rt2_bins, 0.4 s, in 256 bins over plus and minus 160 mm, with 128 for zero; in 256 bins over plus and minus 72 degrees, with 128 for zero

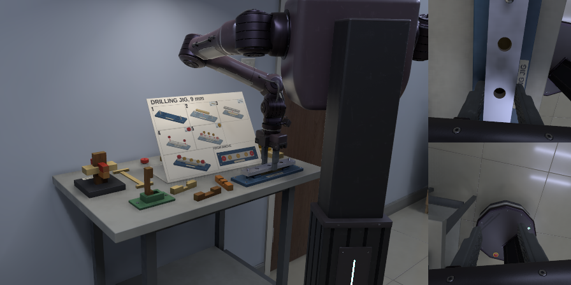R 344 -270 1002, 0 0 -100, -63 -78 0, 47. L 337 109 889, 0 0 -100, -82 -58 0, 38. Base. Camera -969 386 1322, 96 -6 -26, -5 -100 2

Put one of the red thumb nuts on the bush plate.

0 128 128 128 128 128 128 146 128 128 128 128 128 128 142 128 128 128
